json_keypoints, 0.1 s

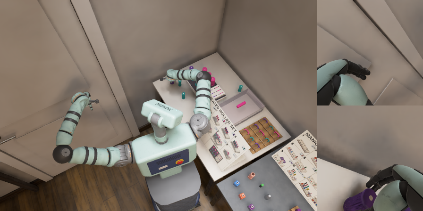R 639 -254 56, -1 0 -100, 93 -38 -1, 46, tips 13 10 105, 18 68 105, 3 69 105. L 442 331 373, 0 0 -100, -100 0 0, 81, tips 13 10 103, 18 -89 104, 3 -90 105. Base. Camera -431 72 1617, 49 -9 -87, -32 -95 -8
{"right": {"points": [639.7, -254.2, 175.6, 608.7, -241.5, 55.8, 669.5, -266.3, 55.4], "thumb": [13.0, 10.4, 104.7], "index": [17.9, 68.4, 105.5], "middle": [3.1, 68.9, 105.0]}, "left": {"points": [442.0, 331.0, 493.2, 391.7, 331.4, 373.2, 492.3, 331.3, 373.1], "thumb": [12.7, 10.4, 103.3], "index": [17.8, -89.1, 104.2], "middle": [3.4, -89.6, 105.2]}, "base": [0.0, 0.0, 0.000]}

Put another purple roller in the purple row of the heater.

{"right": {"points": [639.2, -254.6, 173.7, 608.4, -241.9, 53.8, 669.2, -266.7, 53.6], "thumb": [13.0, 10.8, 104.7], "index": [18.1, 68.5, 105.4], "middle": [3.2, 69.1, 105.0]}, "left": {"points": [441.5, 331.0, 493.3, 391.2, 331.4, 373.3, 491.8, 331.3, 373.3]}}
